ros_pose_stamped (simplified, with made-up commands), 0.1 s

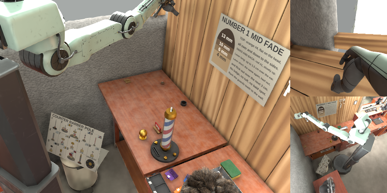R 1038 -3 1309, 65 -48 -59, 59 81 0, 25, tips 22 25 129, 22 87 131, 8 52 90, -13 49 80. Base. Camera -323 -575 1836, 68 37 -64, 51 -86 5
pose: {position: {x: 1.0377, y: -0.0027, z: 1.3086}, orientation: {x: 0.276, y: 0.848, z: -0.141, w: 0.430}}
gripper: {position: 0.0253}
thumb: {thumb_x: 0.0219, thumb_y: 0.0254, thumb_z: 0.1285}
index: {index_x: 0.0222, index_y: 0.0873, index_z: 0.1305}
middle: {middle_x: 0.0080, middle_y: 0.0522, middle_z: 0.0897}
ring: {ring_x: -0.0132, ring_y: 0.0488, ring_z: 0.0800}
base: {forward: 0.0000, left: 0.0000, turn_left: 0.000}

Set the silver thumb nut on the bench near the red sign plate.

pose: {position: {x: 1.0378, y: -0.0027, z: 1.3064}, orientation: {x: 0.277, y: 0.848, z: -0.141, w: 0.430}}
gripper: {position: 0.0256}
thumb: {thumb_x: 0.0219, thumb_y: 0.0244, thumb_z: 0.1293}
middle: {middle_x: 0.0073, middle_y: 0.0522, middle_z: 0.0893}
base: {forward: 0.0001, left: 0.0001, turn_left: 0.000}
